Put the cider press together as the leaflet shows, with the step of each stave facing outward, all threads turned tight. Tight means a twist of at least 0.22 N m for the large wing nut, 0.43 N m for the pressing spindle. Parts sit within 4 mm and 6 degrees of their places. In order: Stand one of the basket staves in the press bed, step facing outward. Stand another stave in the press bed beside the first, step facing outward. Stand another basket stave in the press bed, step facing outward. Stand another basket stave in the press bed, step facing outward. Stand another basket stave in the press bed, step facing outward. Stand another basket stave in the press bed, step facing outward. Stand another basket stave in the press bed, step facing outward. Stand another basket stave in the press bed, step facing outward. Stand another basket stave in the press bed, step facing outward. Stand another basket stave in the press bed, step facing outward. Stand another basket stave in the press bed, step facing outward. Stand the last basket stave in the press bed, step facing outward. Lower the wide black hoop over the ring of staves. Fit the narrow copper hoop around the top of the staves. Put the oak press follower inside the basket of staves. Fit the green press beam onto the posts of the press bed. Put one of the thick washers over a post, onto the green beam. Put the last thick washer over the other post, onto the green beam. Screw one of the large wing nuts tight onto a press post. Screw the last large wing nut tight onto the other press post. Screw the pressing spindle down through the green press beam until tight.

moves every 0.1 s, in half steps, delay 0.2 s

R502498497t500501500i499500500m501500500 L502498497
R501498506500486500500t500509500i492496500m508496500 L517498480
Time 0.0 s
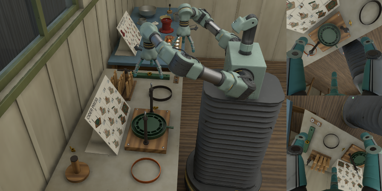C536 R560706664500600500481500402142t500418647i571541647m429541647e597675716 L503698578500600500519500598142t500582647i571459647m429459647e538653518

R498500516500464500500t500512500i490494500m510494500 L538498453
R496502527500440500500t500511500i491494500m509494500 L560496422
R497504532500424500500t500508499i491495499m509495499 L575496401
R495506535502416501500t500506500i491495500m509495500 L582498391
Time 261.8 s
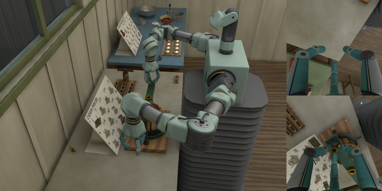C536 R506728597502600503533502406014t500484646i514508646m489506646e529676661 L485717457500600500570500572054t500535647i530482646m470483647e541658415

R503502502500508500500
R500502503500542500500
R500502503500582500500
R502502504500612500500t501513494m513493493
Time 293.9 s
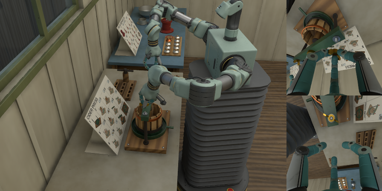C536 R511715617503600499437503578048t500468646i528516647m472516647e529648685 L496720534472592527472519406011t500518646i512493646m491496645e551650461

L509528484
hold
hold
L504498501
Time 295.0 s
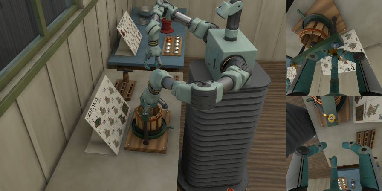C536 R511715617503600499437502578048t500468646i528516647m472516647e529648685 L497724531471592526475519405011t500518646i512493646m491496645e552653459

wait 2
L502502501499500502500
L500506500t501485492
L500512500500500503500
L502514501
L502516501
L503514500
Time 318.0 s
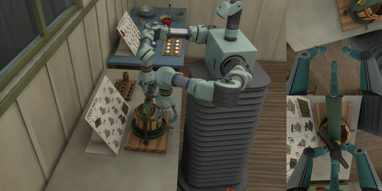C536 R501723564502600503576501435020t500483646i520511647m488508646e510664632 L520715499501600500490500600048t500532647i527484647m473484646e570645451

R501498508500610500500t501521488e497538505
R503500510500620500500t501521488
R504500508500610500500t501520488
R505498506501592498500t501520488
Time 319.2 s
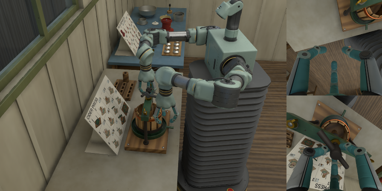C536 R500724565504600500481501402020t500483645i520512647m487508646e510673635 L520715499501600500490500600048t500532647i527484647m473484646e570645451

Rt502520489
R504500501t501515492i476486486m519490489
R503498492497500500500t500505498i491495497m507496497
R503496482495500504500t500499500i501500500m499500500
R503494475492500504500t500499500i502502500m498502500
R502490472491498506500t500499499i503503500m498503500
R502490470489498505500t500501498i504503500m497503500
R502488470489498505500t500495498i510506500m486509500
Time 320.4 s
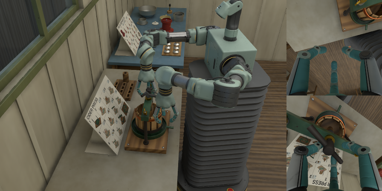C536 R500722560501600493481493402055t500459648i530517647m472515646e510674632 L519715499501600500490500600048t500532647i527484647m473484646e570645451

R532486461494498505500t500466494i524514499m479512499
R551492445496496502500t500467494i520512499m488506503
R544496423497492500500t500482497
R515500413500492500500t500495500m500499503
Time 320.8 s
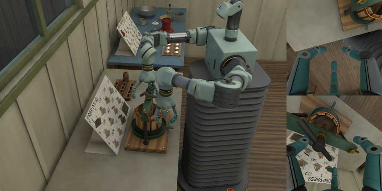C536 R501720553498599487482487403134t500423642i558534647m431541642e510674630 L520715498501600500490500600048t500532647i527484647m473484646e570645450

R471500423500492500500t500504503
R438500449500492500500t500510505
R422500496499492502500t500512506
R428500540499492502500t500511505
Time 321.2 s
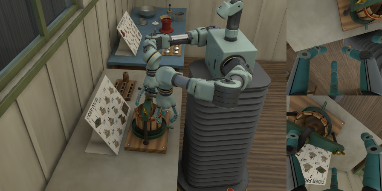C536 R505720539498599487486487402142t500404639i571541646m428541646e512673616 L520715499501600500490500600048t500532647i527484647m473484646e570645451

R459500576499492502500t500508504
R497498591497492500500
R545498578497492500500t500502501
R578498552500492500500t500499500
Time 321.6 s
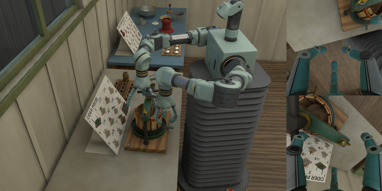C536 R492720542499599487490487401142t500419646i571541646m428541646e512672618 L519715499501600500490500600048t500532647i527484647m473484646e569645451

R593500507500492500500t500498500
R587500466501492498500
R556500432501492498500t500498499
R518500415501492498500
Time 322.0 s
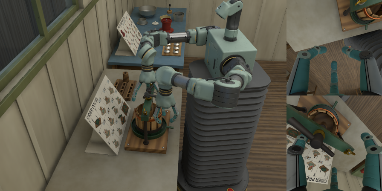C536 R502720552499599486496486401142t500420648i571541646m428541646e510674629 L520715499501600500490500600048t500532647i527484647m473484646e570645451

R471500426500494500500
R439498452499494502500
R423498497499494502500
R429498538499492502500
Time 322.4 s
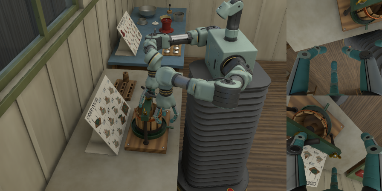C536 R507721539500599487500487401142t500417646i571541646m428541646e512673616 L520715499501600500490500600048t500532647i527484647m473484646e570645451

R458500573499492502500
R495498590499492502500
R541500580500492500500e488518580
R576498556500492500500t500499500
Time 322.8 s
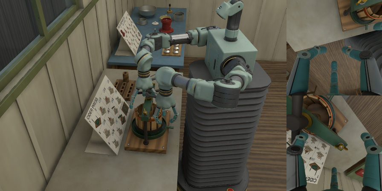C536 R495721542500599487504487401142t500419647i571541646m428541646e511672618 L520715499501600500490500600048t500532647i527484647m473484646e569645451

R594500510501492498500
R589498467500492500500
R560500432501492498500
R520500416500492500500
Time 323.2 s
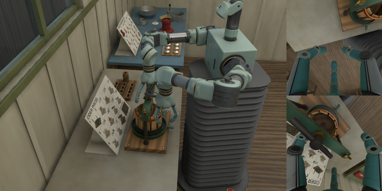C536 R505721552501599486509486401142t500418647i571541646m428541646e510675630 L520715499501600500490500600048t500532647i527484647m473484646e570645451

R471500426500494500500
R439500452500494500500
R422498496498492499500t500502500
R426498539497492500500
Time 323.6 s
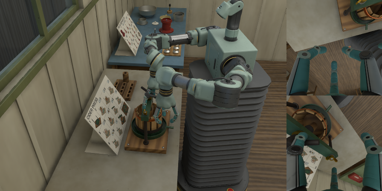C536 R510722539502599487514487402142t500417647i571541646m428541646e512674617 L520715499501600500490500600048t500532647i527484647m473484646e570645451

R457500575499492502500
R494500591499492502500t500499500
R543500582500492500500
R576498556500492500500
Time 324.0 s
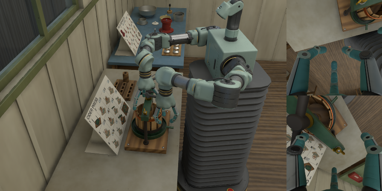C536 R498722542503599486518486403142t500421647i571541646m428541646e511673619 L519715499501600500490500600048t500532647i527484647m473484646e569644451

R592498511500492500500
R588498469500492500500t500499499
R559500434501492498500
R522500417501494498500
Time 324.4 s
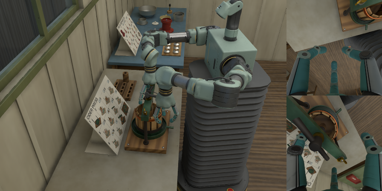C536 R507722553503599486523486404142t500419647i571541646m428541646e510674630 L520715499501600500490500600048t500532647i527484647m473484646e570645451

R474500426500494500500t500501501
R440500450500494500500t500502501
R422498496499492502500t500503501
R426498539499492502500t500502501
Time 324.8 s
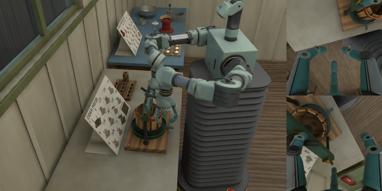C536 R513723540504599487527487405142t500417646i571541646m428541646e512674618 L520715499501600500490500600048t500532647i527484647m473484646e570645451

R455498574499492502500
R493500590499492502500e486514583
R540500582500492500500
R576500559500492500500
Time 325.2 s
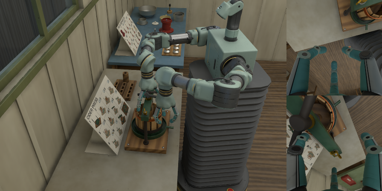C536 R501723543504599487532487406142t500421648i571541646m428541646e511672620 L520715499501600500490500600048t500532647i527484647m473484646e569644451

R596498516500492500500
R596500482500492500500t500498499
R568498472
R534498483501498498500
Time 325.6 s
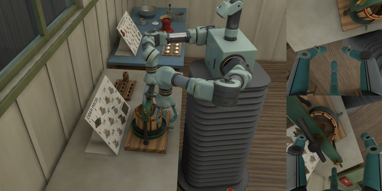C536 R510723554504599487536486408142t500420647i571541646m428541646e510675631 L520715499501600500490500600048t500532647i527484647m473484646e569644451

hold
hold
R502498504
R502498497
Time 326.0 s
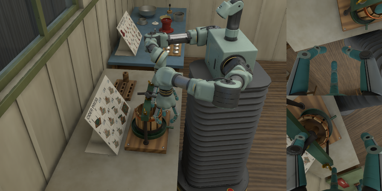C536 R519724550505599488538487409142t500418646i571541646m428541646e510676627 L520715498501600500490500600048t500532647i527484647m473484646e569644451

R504498463500498500500
R501498430500496500500
R477498415
R449500427
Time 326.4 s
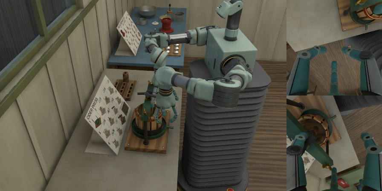C536 R519724549505599488538486409142t500418646i571541646m428541646e510676625 L520715499501600500490500600048t500532647i527484647m473484646e569644451

R424500461499498502500
R416498495
R423498529
R437498548
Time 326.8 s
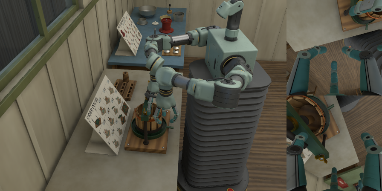C536 R512724535506599488540487409142t500418647i571541646m428541646e513674612 L520715498501600500490500600048t500532647i527484647m473484646e569644451

R464498541t500499500
R485498521
hold
R502498501
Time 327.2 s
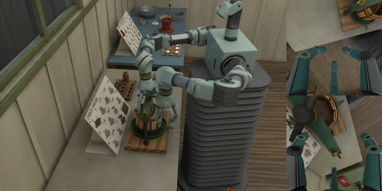C536 R499724541506599487540486410142t500419647i571541646m428541646e512672617 L519715499501600500490500600048t500532647i527484647m473484646e569644451

hold
R501496508
R499496529
R497496549
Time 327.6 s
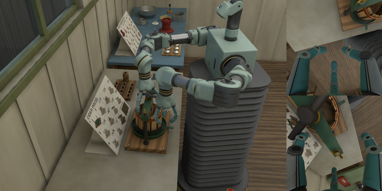C536 R499724541505599488541486410142t500418647i571541646m428541646e512672617 L520715499501600500490500600048t500532647i527484647m473484646e569644451

R502498560
R510498559
R519498550t500499499
R524498539
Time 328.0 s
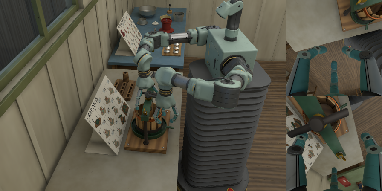C536 R498724547505599487541486410142t500419647i571541646m428541646e511673624 L520715499501600500490500600048t500532647i527484647m473484646e569644451

R525498530
R528498527
R529498525t500494498
R530498524
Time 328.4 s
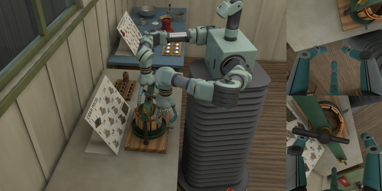C536 R501724554504599487542486410142t500422648i571541646m428541646e510673631 L519715498501600500490500600048t500532647i527484647m473484646e569644451

R526498518t500492497
hold
Rt500491496
Rt500491496
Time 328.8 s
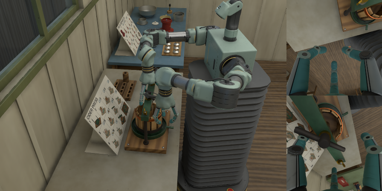C536 R503724556504599487544486411142t500422648i571541646m428541646e510673634 L519715498501600500490500600048t500532647i527484647m473484646e570644451

Rt500491496
R510498510t500490496
R497496500
R485490490t500490496
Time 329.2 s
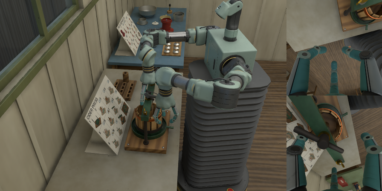C536 R504724556504599486545486412142t500420647i571541646m428541646e510674634 L519715498501600500490500600048t500532647i527484647m473484646e570644451

R482468487
R485444490
R492424494t500504502
R498412496t500507503
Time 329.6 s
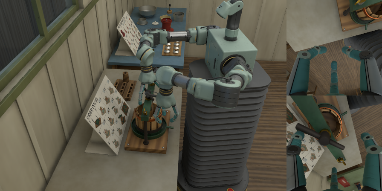C536 R501721555505599487542486410142t500411643i571541646m428541646e510672632 L520714499501600500490500600048t500532647i527484647m473484646e569644451

R501406498
R503404502
R502408504
R502418504
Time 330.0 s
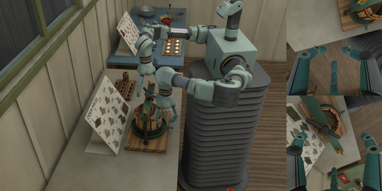C536 R500706554505599488541486410142t500417646i571541646m428541646e511662629 L519715499501600500490500600048t500532647i527484647m473484646e569644451

R503444502
hold
hold
hold
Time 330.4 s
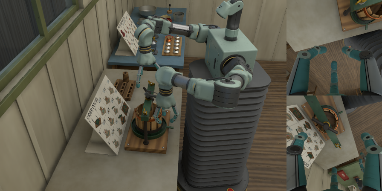C536 R501694554505599487541486410142t500417646i571541646m428541646e513652628 L520715499501600500490500600048t500532647i527484647m473484646e569644451

hold
hold
hold
hold
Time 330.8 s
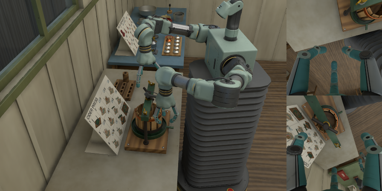C536 R501694554505599487541486410142t500417646i571541646m428541646e513651628 L520715499501600500490500600048t500532647i527484647m473484646e569644451

hold
hold
hold
hold
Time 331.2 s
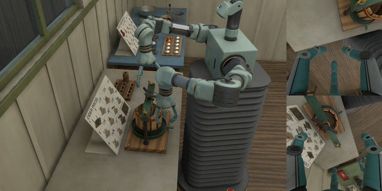C536 R501694554505599487541486410142t500417646i571541646m428541646e513651628 L520715499501600500490500600048t500532647i527484647m473484646e569644451

done
